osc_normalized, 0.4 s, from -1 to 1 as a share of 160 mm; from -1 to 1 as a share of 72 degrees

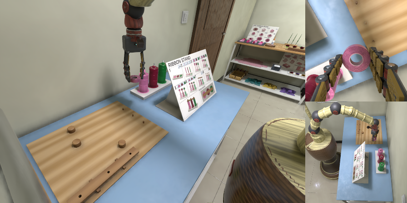R 713 -82 973, 0 0 -100, 51 86 0, 55. Base. Camera 288 416 1262, 44 -70 -55, -83 -56 5

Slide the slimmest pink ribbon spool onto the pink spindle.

[0.213, -0.525, 0.138, 0.000, 0.000, 0.000, 0.31, 0.000, 0.000, 0.000]
